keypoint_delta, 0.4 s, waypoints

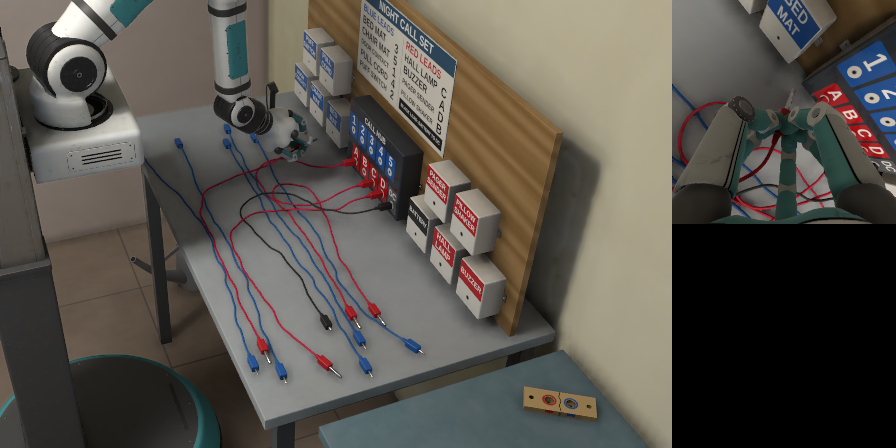R -30 1096 1766, 57 64 51, 50 23 -84, 7, tips 0 -11 140, 5 -2 136, 7 7 139, -2 13 141, -12 -10 141. Base. Camera 1201, 3 60 80, 100 -5 0

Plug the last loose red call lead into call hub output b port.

R539528457537500457522498460t500514491i483506486m484480480r510476479l525516477 B500500500
